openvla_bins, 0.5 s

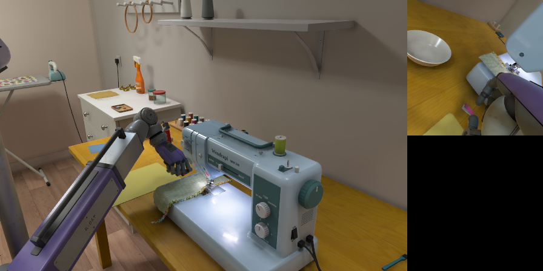R -88 143 1137, 5 92 39, 84 18 -51, 5, tips 17 30 104, 18 65 105, 6 36 87, -9 32 78, -18 33 70. Camera 579, -2 -93 -37

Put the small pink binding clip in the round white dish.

128 128 128 128 128 128 5 128 128 128 131 122 130 128 128 128 128 128 128 128 128 128
